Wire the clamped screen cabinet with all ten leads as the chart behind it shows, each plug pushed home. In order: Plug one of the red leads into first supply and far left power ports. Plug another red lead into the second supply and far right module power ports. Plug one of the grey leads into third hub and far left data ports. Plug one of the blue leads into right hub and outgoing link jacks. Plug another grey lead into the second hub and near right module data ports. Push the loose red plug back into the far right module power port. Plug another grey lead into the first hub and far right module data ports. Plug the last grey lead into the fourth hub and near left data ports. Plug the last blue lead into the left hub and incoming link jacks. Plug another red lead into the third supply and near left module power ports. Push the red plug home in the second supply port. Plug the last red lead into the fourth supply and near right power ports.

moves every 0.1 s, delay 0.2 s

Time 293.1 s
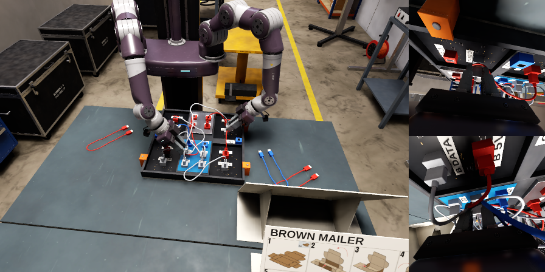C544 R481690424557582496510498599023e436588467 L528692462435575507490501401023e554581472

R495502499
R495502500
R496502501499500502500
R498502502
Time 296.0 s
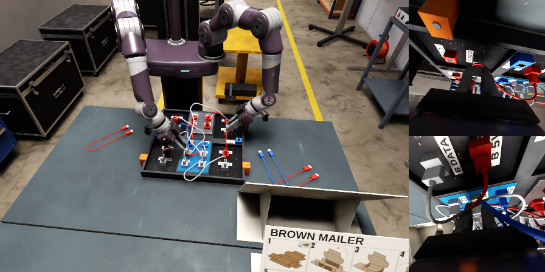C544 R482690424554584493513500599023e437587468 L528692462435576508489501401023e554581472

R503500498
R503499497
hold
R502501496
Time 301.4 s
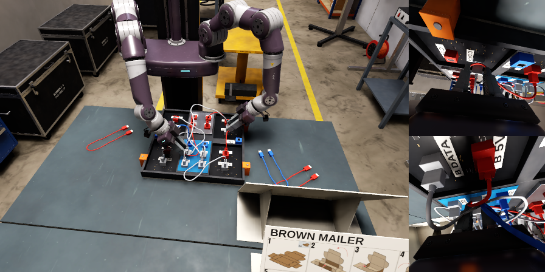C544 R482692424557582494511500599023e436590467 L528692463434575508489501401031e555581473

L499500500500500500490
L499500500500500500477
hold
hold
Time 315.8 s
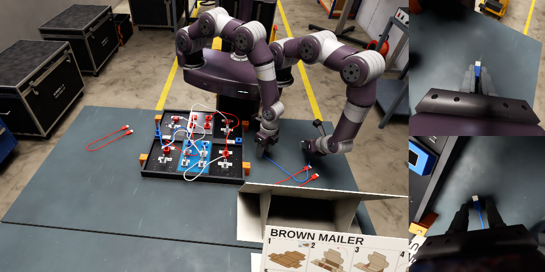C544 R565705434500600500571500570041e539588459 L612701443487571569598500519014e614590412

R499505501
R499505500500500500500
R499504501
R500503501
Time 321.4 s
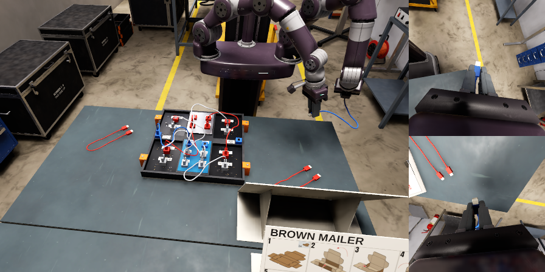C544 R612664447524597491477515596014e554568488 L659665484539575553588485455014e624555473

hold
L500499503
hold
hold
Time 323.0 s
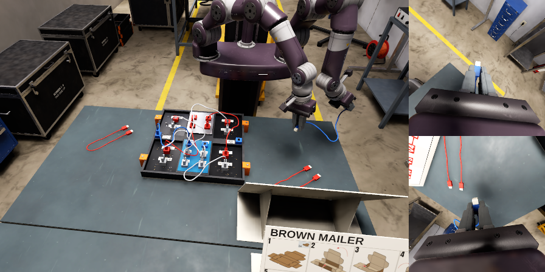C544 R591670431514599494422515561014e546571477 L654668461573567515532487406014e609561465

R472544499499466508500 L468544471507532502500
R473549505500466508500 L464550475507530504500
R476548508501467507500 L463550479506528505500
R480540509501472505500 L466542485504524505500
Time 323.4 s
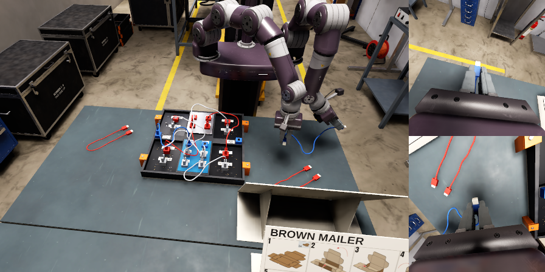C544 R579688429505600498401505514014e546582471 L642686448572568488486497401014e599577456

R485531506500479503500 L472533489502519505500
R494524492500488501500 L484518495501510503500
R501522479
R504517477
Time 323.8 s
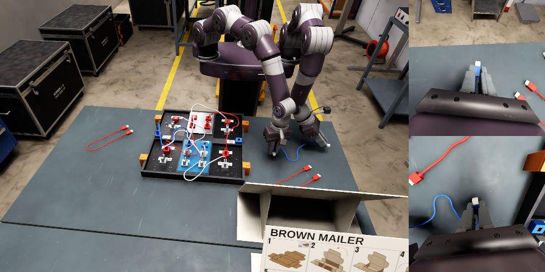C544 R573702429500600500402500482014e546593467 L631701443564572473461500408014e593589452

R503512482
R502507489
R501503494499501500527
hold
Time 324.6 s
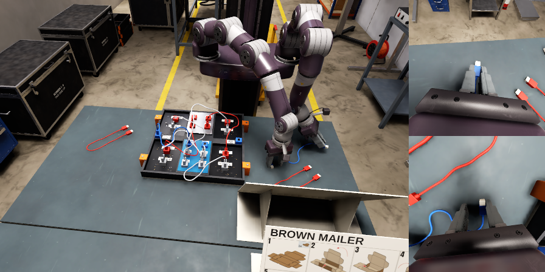C544 R575709420500600500402500482041e546605463 L631701443563573473461500408014e593589452

R499492501499500500500
R499491501494500499500 L502499501499499501500
R499492501488500498500 L505499500499498501500
R498492501484500497500 L507498500500497502500
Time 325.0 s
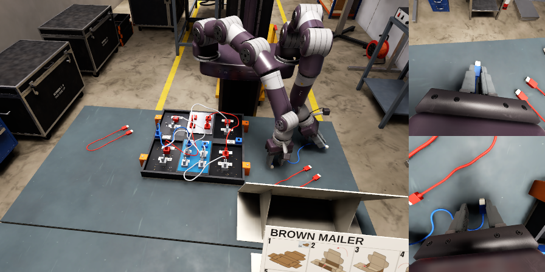C544 R575707420500600496402500482041e546601464 L631701443563573473461499408014e594589453

R498492501482500497500 L508498501500496502500
R499492502484500498500 L508498501499496501500
R500493502488500498500 L506499501499497501500
R499495501490500498500 L504499500499498501500
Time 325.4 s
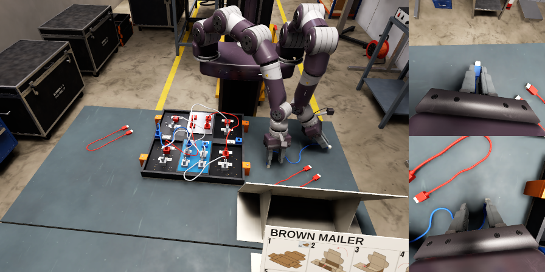C544 R575704420505596473402500482041e547593470 L635701442563574476466498406014e598588453

R499496500490500498500 L504498500499498500500
R499497501490500498500 L504498501499498500500
R499498501489500498500 L504498501500498500500
R499498501487500498500 L503498500500498500500
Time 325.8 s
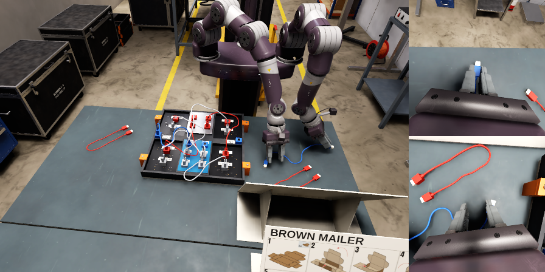C544 R575702421508591460402500481041e544594477 L637701442563575477469497405014e600587453

R499498502486501498500 L502498499499498500500
R498498502485501497500 L501497498
R498498502483500497500e488522525 L498497498499501500500
R497497503480500497500e497514517 L490499499500504499500
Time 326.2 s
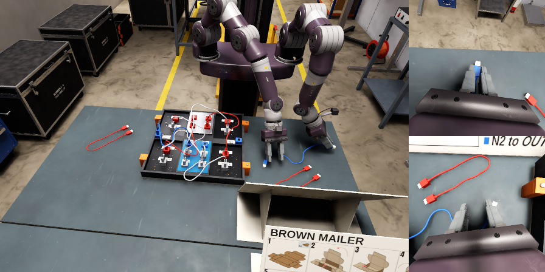C544 R575702421511581443402500482041e538603489 L638700441563575478472496404014e601587453

R499497503479500496500e504511510 L483501501502506497500
R500498503482500496500e505510505 L481502502502507497500
R500500503487500497500 L484502503502506498500
L491501502501504499500
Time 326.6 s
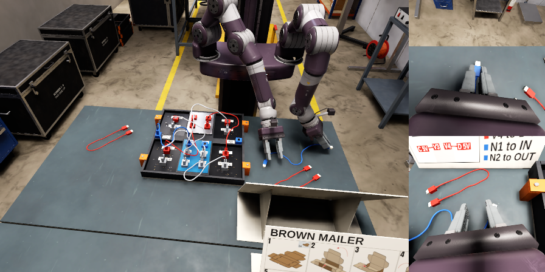C544 R574701422514562423402500482041e538608495 L633701441563573475464499407014e595588452

R499499502
R499499501499500500500 L499499501
hold
hold
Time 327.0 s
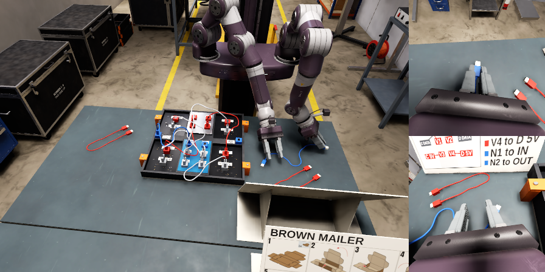C544 R575701422515557419402500482041e538610496 L631701442563573473461500408014e593589452

R499499501
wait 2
R499499501500500500540
R499499501500500500540
R499499501500500500540
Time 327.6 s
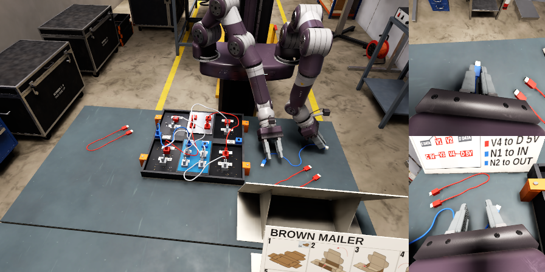C544 R575701422515557419402500482042e538610496 L631701442563573473461500408014e593589452

R499499501500500500520
hold
hold
hold
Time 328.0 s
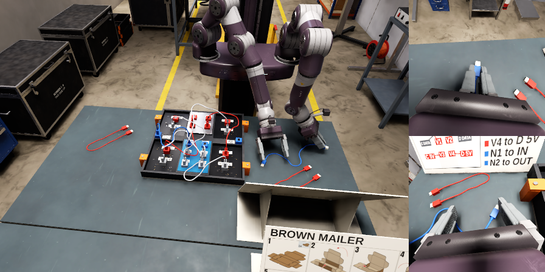C544 R574701422515557419402500482094e538610496 L631701442563573473461500408014e593589452

hold
R494498489501505499460e505497490 L505497497500497501500
R488498479503511498460e510492479 L510495494499494502500e506496499
R486502482506516497460 L513495491500492503500
R487507491507520497480 L512495490501492504500
R490507505506522499500 L509495490502492504500
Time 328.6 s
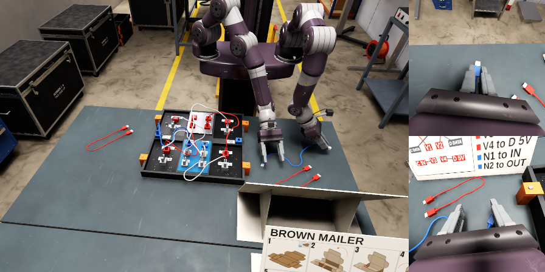C544 R571701415505561421400503496052e541608489 L634700439563574478468499405014e597587452

R492505518504522502500 L505495490502494503500
R491502525502523503500 L502496490503496502500
R490499526501524504500 L499498491504497501500
R493494519500520502500 L497500496504499501500
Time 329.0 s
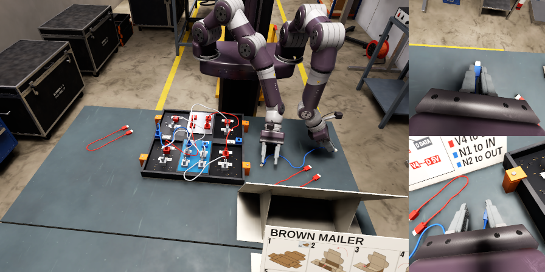C544 R567704420480565427404502528041e550609489 L637698434561578486477501403014e601584451

R497491510500514501500 L495502501503501500500
R499493504500507500500 L496501503
hold
hold
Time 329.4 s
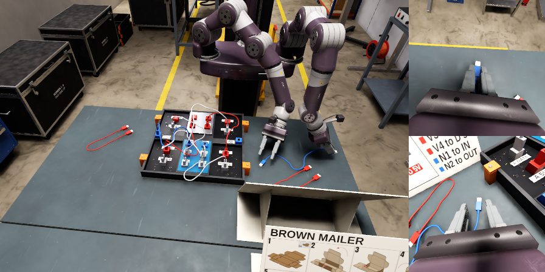C544 R566701425463564433412500548041e554608489 L636699433561579490477505403014e600585450

L499499501
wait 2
R498499500
R497500499
R496501497
R496502496
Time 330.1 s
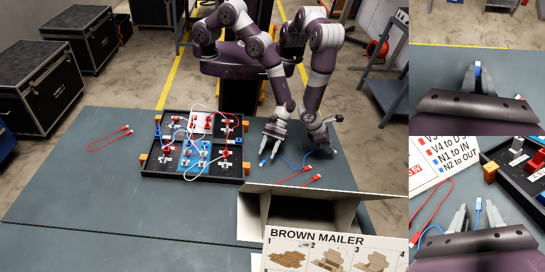C544 R565701425463564433412500548041e554608489 L636699433561579490477505403014e600585450

R496502496
R496501497
R496501498
R497503499
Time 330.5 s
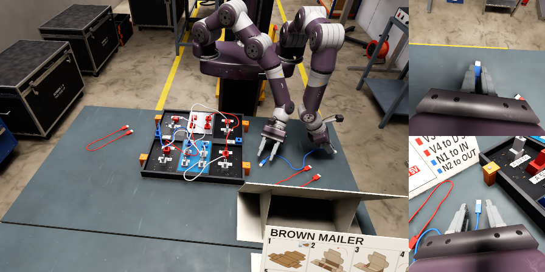C544 R564703423463564433412500548041e554609488 L636699433561579490477505403014e600585450

R499504500
R499505501
R499504501
R500503501
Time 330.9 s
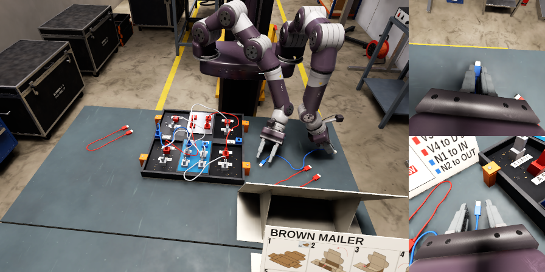C544 R563704422463564433412500548041e553611487 L636699433561579490477505403014e600585450

R500503501
R499504501
R499503501
R499503501
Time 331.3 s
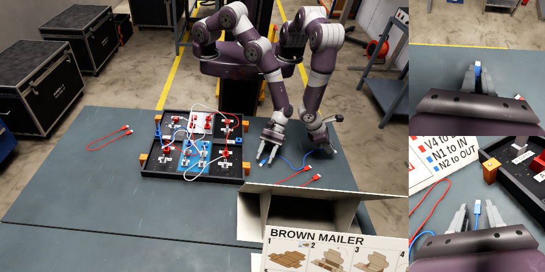C544 R563706422463564433412500548041e554613487 L636699433561579490477505403014e600585450

R499503501
R499499501
hold
hold
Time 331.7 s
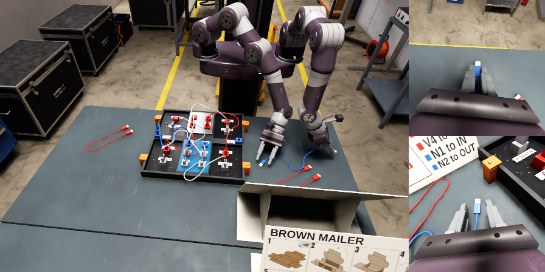C544 R563707422463564433412500548041e554614487 L636699433561579490477505403014e600585450

hold
hold
hold
R499499501500500500460
hold
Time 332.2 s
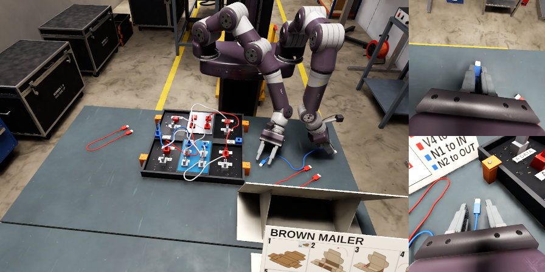C544 R563707422463564433412500548041e554613487 L636699433561579490477505403014e600585450

hold
hold
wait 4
R500491501
R501483500499499500500 L499496500
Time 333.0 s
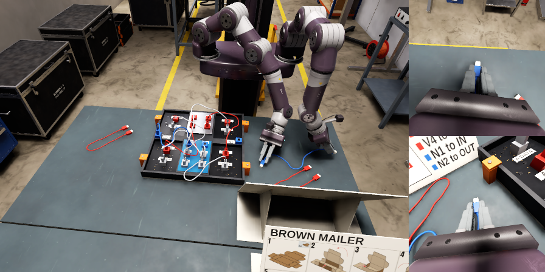C544 R563707422463564433412500548014e554613487 L636699433561579490477505403014e600585450

R506476492498495499500 L500484496497498502500
R513472483496489498500 L500469492494496504500
R520462476494483496500 L499458492492496505500
R526452471492480495500 L498453493492496506500
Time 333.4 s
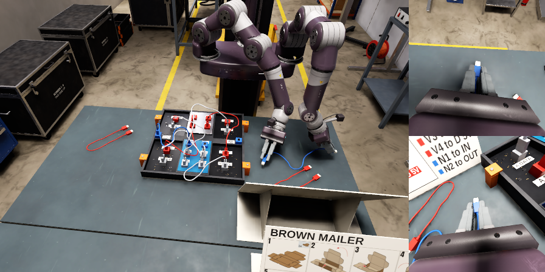C544 R565700420468564430410502543014e552606487 L636695432559580488479501402014e601578453

R527446471493480494500 L495456497493497506500
R522446472494482494500 L491464502494499506500
R513445473496479496500 L481471511496500509500
R501448477500476498500 L470480520499501514500
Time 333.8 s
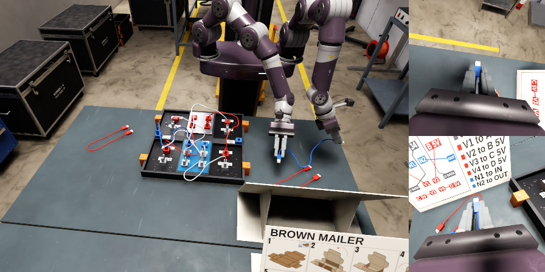C544 R576680408494558419402511516014e545594487 L635677429553583481483489402014e602561463

R479459487507475501500 L456492529502500520500
R459472498513477504500 L447503533504499525500
R449476507516481506500 L444507529503497527500
R446475514517485506500 L445505523502496527500
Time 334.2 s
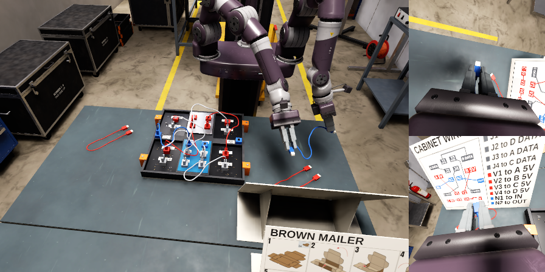C544 R573661400521562424402513483014e528579488 L620670437533592480487484402014e599550473

R447474520517490505500 L449502515502495526500
R447475525518495504500 L453500508501494525500
R446479528519502503500 L457497502500494524500
R444484531520508502500e479465506 L460493498499495522500
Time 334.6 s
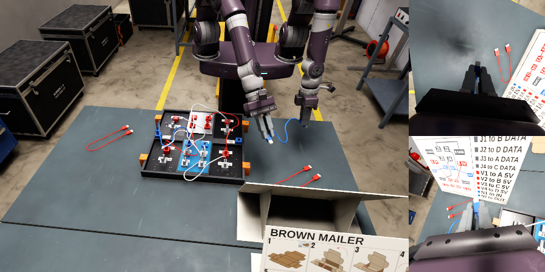C544 R551650406530578446407512466014e516556488 L598671445499599484500484401014e598547475

R446492534522515499500e480478508 L464490496499496519500e501500498
R449498536524521496500 L468488495499498517500e500502501
R457502535524525494500 L472488494499499514500e500502501
R465504533524526493500 L477490493499499512500e500502499
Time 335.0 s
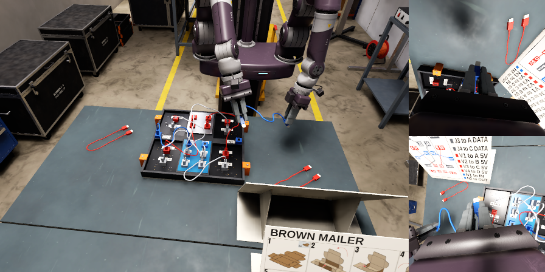C544 R529643419525591467403521485014e507544491 L582668444472594482511485402014e598547475

R472504530523527493500 L480490494498500511500e500502498
R475503529522527493500e493501496 L481490494498501510500e500501497
R476501526521528493500e486501497 L481489494498501510500e500500498
R475499522520529492500 L479488494499501510500
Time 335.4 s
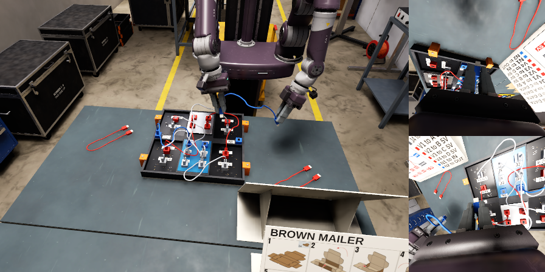C544 R514644433526596489409528531014e501543491 L572664441457588480515485402014e598547475

R473499514518530492500 L478488493498502510500
R471503507516531492500 L477490492498503510500
R471515503515531491500 L478495493499504509500
R474530502514531490500 L478502495500505508500
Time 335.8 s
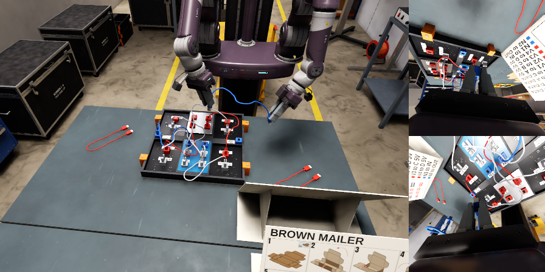C544 R503644441535594503435523572014e493544489 L563659437444580479515485402014e596547473

R481544502513530488500 L476515501502507507500
R490553501512529487500 L474527507505508505500
R503558497510526488500 L471539514507509504500
R513557493507521490500 L470545519508510504500
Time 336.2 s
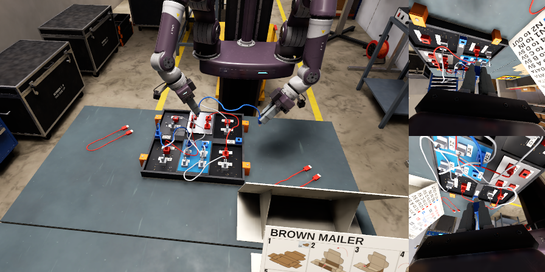C544 R494658441551586503475511596014e480557478 L553663436434574486508488401014e593555465

R517547493505515492500 L476540519506509504500
R516535495503511495500 L483530516504507502500
R511520497501507498500 L490518511502504501500
R506510499500504499500 L495508507
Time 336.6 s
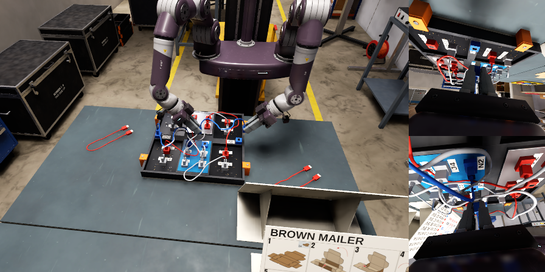C544 R498680439563577497503501600014e475574469 L541680443430571503495498400014e585571455

R503503500 L499502503
L501500501501500500500
hold
hold
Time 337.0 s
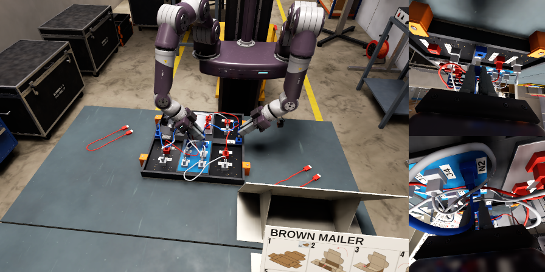C544 R501684438564576494508500600014e475577468 L539684445430571505492500400014e583574454

hold
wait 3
R502499500 L502500501
hold
hold
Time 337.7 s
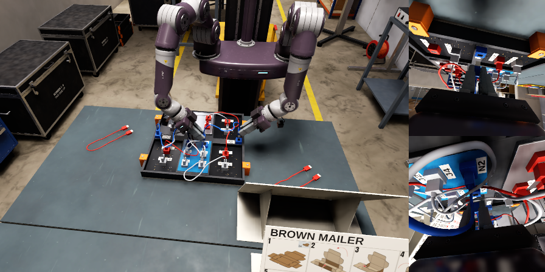C544 R501684438564576494508500600014e475577468 L539684445430571506492500400014e584574454

hold
R501500501 L501500500
R502501501 L501502500
R503502501501500500500 L501503499500501500500
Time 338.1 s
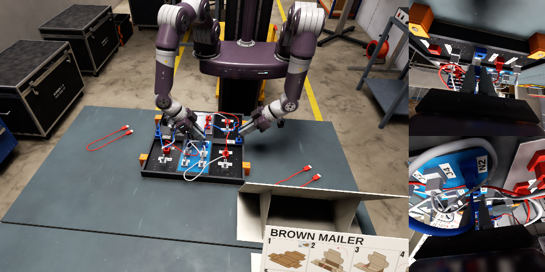C544 R501684438564576494508500600014e476577468 L540684445430571506492500400014e584574454

R503502501 L501504499
R502502500 L502504499500501501500
R502502500 L502504500500502501500
R502502501501500499500 L501503500
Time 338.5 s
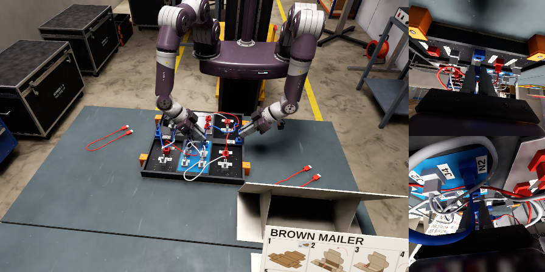C544 R502686438564576495508499600014e476578467 L540686444429571507491501400014e584576453

R502503501 L501504500
R501504501500500500500 L501504501
R500503500 L501503501
R501502501 L501503501
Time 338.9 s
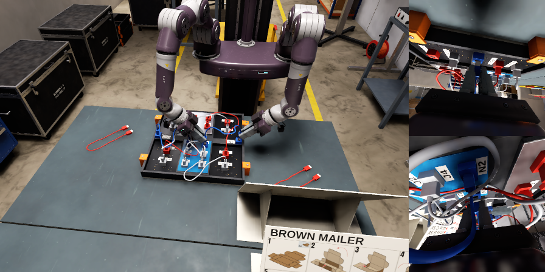C544 R502687438565576496508498600014e476580466 L540688444429570508489501401014e584578452

R501503501 L500504501
R501504501 L500505501
hold
hold
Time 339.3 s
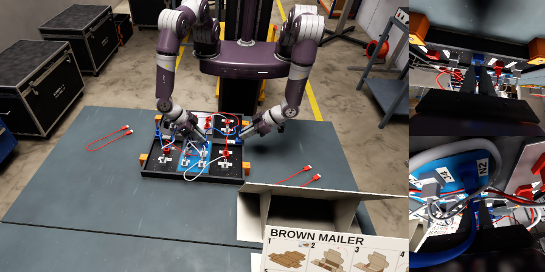C544 R502688438565576495508499600014e475580466 L540688444428569508489500401014e585579451

hold
L500504501
L500503501
L500503500
L499502501
L499502502
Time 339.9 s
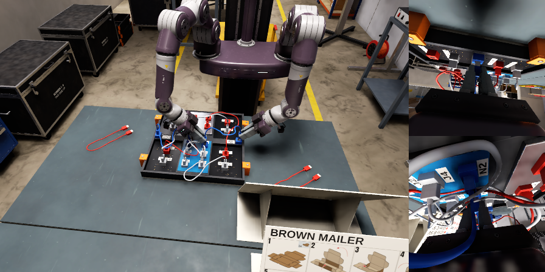C544 R502688438566575495508499600014e475581466 L540688444429570508489501401014e585579451

L500502502
L501502502
hold
L502502501
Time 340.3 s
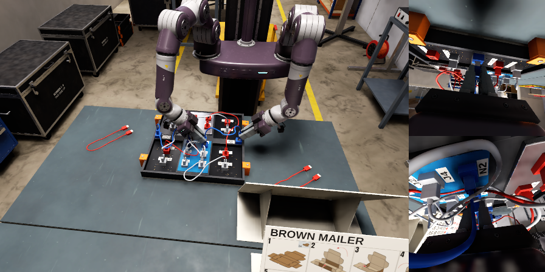C544 R502688438566575496508499600014e475580466 L540688444429570508489500401014e585579451

hold
L502502500
hold
L501502499
hold
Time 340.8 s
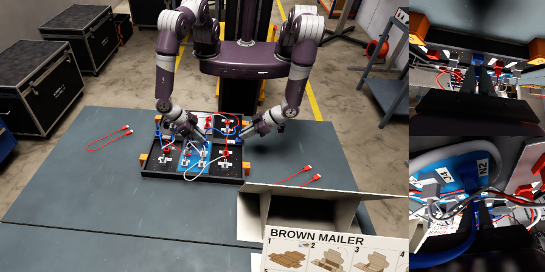C544 R502688438566575496508499600014e475581466 L540688444428569508489501401014e585579451

hold
L500502499
L499502500
hold
